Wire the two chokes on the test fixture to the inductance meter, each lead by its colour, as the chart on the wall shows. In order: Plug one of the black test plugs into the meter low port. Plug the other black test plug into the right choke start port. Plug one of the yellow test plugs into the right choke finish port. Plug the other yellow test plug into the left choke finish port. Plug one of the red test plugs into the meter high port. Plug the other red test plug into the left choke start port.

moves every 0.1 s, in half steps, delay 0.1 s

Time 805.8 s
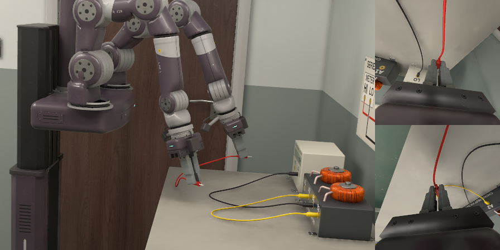C512 R517623645530595491567486573011e475504656 L556620716541591506486500599011e499509729

R599482556526456520500 L592522539499520498500
R599486550512454512500 L587536520499516498500
R602488546500454506500 L577542502500512496500
R603490544490456496500 L557528496500508496500
R604492541483460485500 L537512495499504498500
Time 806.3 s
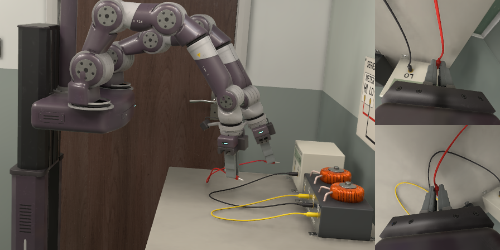C512 R545620659511598514537483592011e490513657 L580627724542591500502499600011e512522737

R606504536481466482500 L519502499
R605522528481472482500 L508498499
R598540515484480483500 L502500499
R583546502487486484500
R565534499491492484500
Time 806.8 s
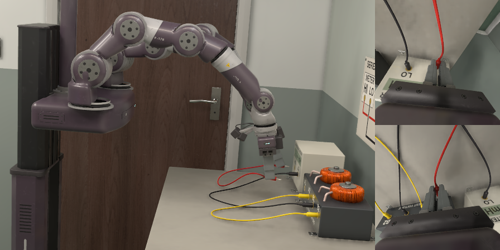C512 R573623667520598502507496600011e503528665 L586629724542591499504500600011e514527737

R545514498496498486500
R525502498
R511498500500500496500
hold
hold
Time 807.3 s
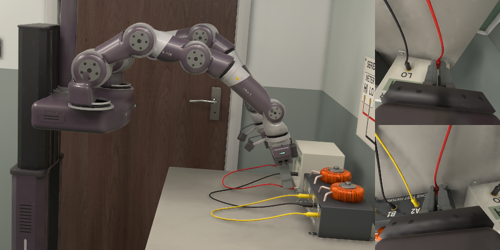C512 R584628667529596499504500600011e508538665 L586629724542591499504500600011e514527737

hold
R498498501
hold
hold
L496498500
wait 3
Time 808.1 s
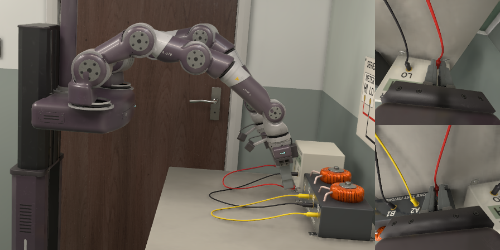C512 R584628667529596499504500600011e508538665 L586629723542591499504500600011e514527737

L506500498499500498500
L514500496498500494500
L514500496
L511498500
L511498500
L511498500
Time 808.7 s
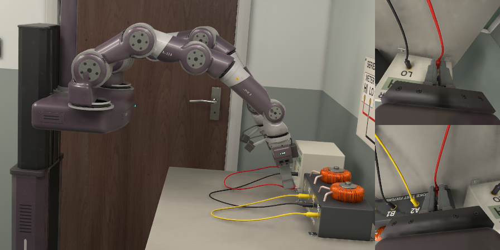C512 R584628667529596499504500600011e508538665 L590630723544590498504501600011e515530737

L511498500
L511496500
hold
hold
hold
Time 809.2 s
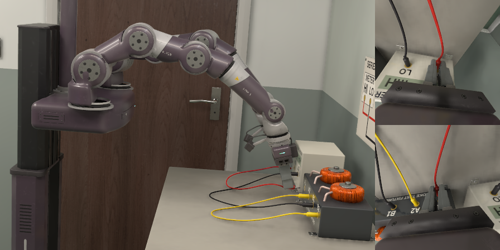C512 R584628667529596499504500600011e508538665 L592630723544590498504500600011e516532737

L500498500502500499510
L498498501500500500508
L492498501
L487496501501500502500
hold
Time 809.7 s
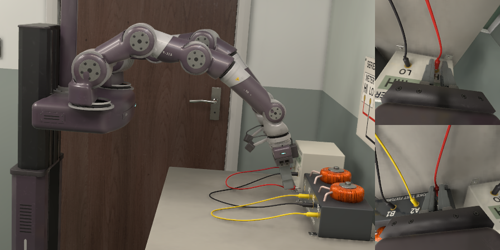C512 R585628667529596499504500600011e508538665 L592630723543590498504500600019e516532737

hold
hold
L498500501500500500481
hold
hold
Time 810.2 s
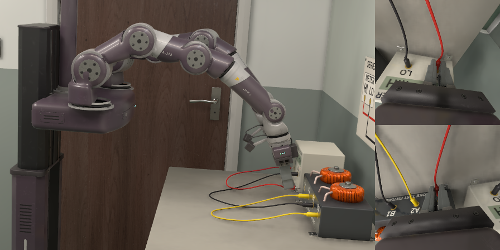C512 R584628667529596499504500600011e508538665 L591630723543590499504500600011e515531737

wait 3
L504496500
L513496499499500498500
L520496500498500494500
L526494500499502492500
L530494498
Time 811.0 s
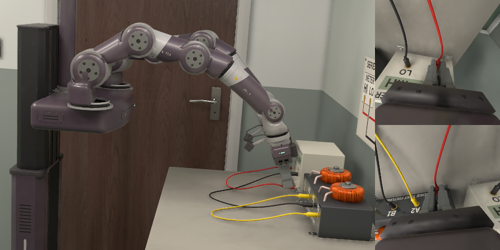C512 R584628667529596499504500600011e508538665 L592630723542591498504500600011e516533737

L532492498499500492500
L539492499499500487500
L545492498498500486500
L547492498
L539492499
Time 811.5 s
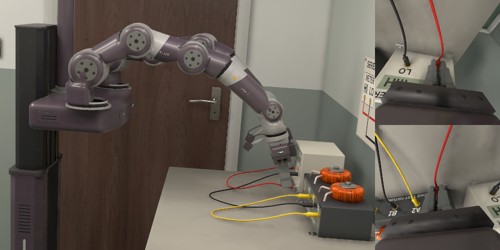C512 R583628667529596499504500600011e508539665 L594630723543590499504500600011e517536737

L525494498499500492500
L513496499498500496500
L497496499500500500500
L487498499501500502500
L485498500499500503500
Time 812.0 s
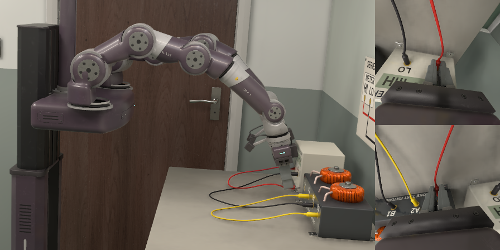C512 R585628667529596499504500600011e508538665 L594629723542591498504500600011e516535737

hold
L485500500
hold
hold
hold
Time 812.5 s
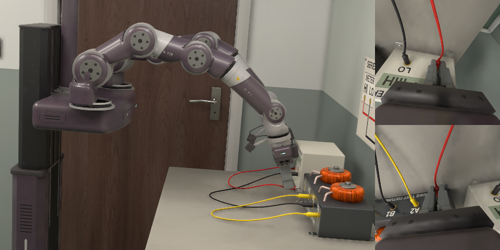C512 R585628667529596499504500600011e508538665 L594629723543590498504500600011e516533737

L494496500500500500500
hold
L494496500
hold
L496498502
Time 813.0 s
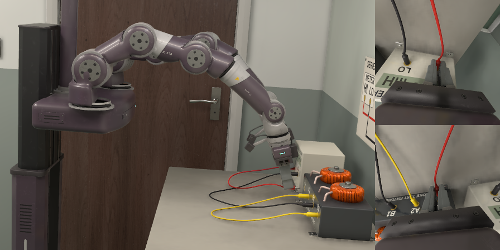C512 R584628667529596499504500600011e507538665 L594629723543590498504501600011e516534737

hold
hold
hold
R505498502498500496500 L496498502500500500517
R512498502499498492500 L494494500500500500539
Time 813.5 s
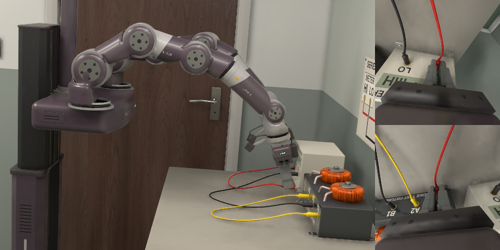C512 R585628667529596499504500600011e508538665 L594629723543590498504501600011e516534738

R512498502 L477480501502500504500
R509498501 L460464502
R509498501 L450448506
R508496499 L443438509
R509496501 L438434513
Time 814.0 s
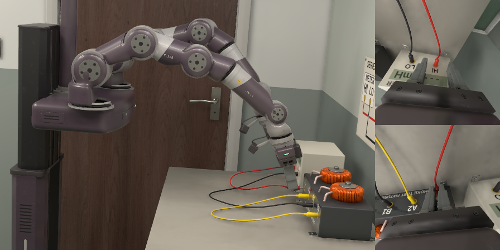C512 R588629667532595499503500600011e508540666 L586621723542591498504500600050e513523738

R509496501 L438440517
L449454517
R507496501 L461468516
L479482511
hold
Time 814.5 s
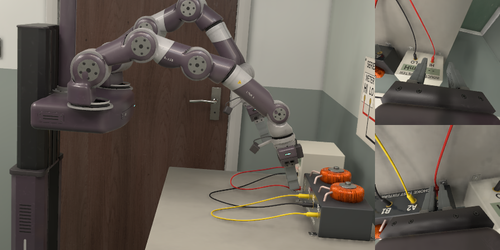C512 R589629667531595499503500600011e509542665 L572608727542591498504500600050e504505740

L498500501
hold
R507496501
R513494501500500494500
R520494500
R526494500501500491500
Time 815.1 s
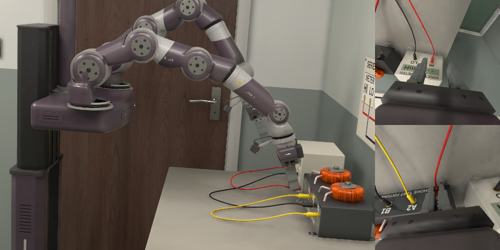C512 R589629667531595499503500600011e509542666 L572608727541591498504500600050e503504740

R526492500501500491500
R532492499500500489500
R539492499
R545492498499500487500
R549492497500500485500
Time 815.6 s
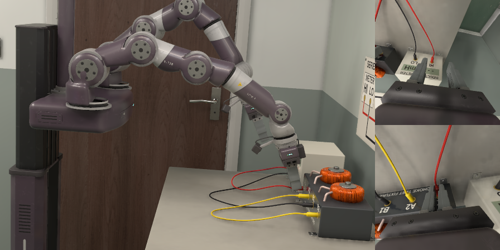C512 R591629667531595499503500600011e511546665 L571607727542591498504500600050e503504740

R547492498
R540492498
R530492498498500490500
R519492499500500494500
R504494500501500497500
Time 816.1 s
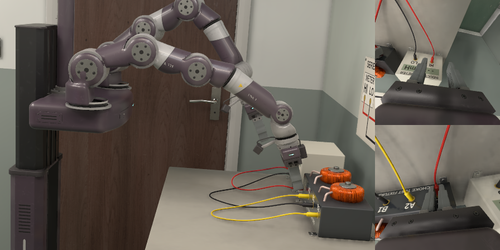C512 R592629667532595499503500600011e511547665 L571608727542591498504500600050e503504740

R492496501500500500500
R490496502
hold
hold
R490496502501500502500
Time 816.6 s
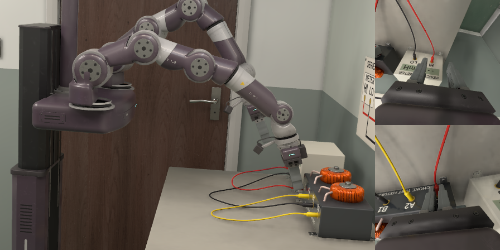C512 R592629667532595499503500600011e510543665 L573608727541591498504500600050e503504740

hold
hold
R494496500500500500510
R496496502499500498508
R501496502499500487500
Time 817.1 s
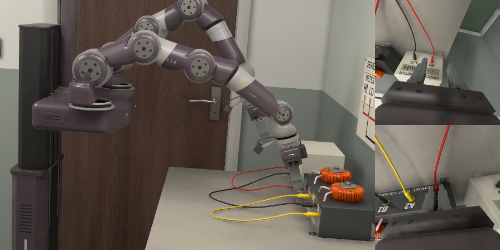C512 R592629667532595499503500600017e510543665 L573608727541591498504500600050e503504740

R504496500499500477500
R502496499499500483500
hold
R498498501
R498498501500500500481
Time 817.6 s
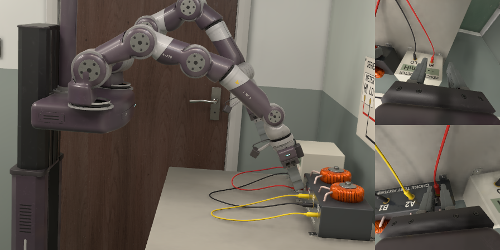C512 R592628667543590498503500600019e508540666 L572608727541591498504500600050e503504740

hold
hold
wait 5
R494498500
hold
hold
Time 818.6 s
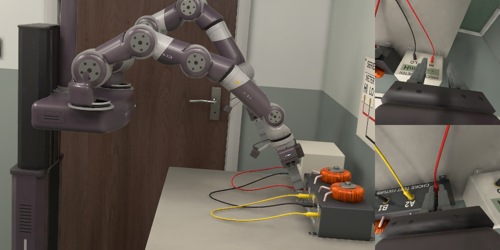C512 R592628667543590499503500600011e508540666 L572608727541591498504500600050e503504740

hold
R502496499499500498500
R511496500500500496500
R519494499500500494500
R527494497499500492500
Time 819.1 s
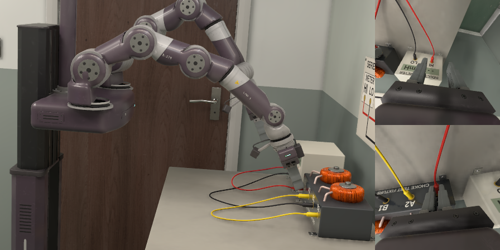C512 R592628667543590499503500600011e508541666 L572608727541591498504500600050e503504740

R536492498499500487500
R542492497500500485500
hold
hold
R530492498498498490500
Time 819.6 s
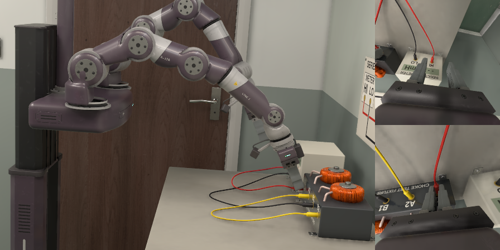C512 R593628667543590499504500600011e509543665 L571607727542591498504500600050e503504740

R517494499500498494500
R502496499500500500500
R487498501499500503500
R486498502501500502500
R486498502501500502500
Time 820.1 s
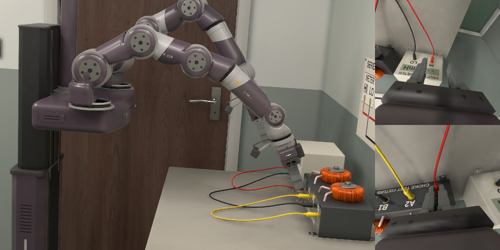C512 R593628667543590498503500600011e508540666 L573609727541591498504500600050e504504740

hold
hold
hold
hold
R489496500501500502510
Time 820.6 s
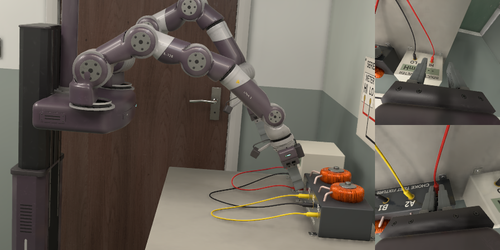C512 R593628667543590499503500600011e508539666 L573608727541591498504500600050e503504740

R492496501500500500508
R490500502
R490508502
hold
R497502499
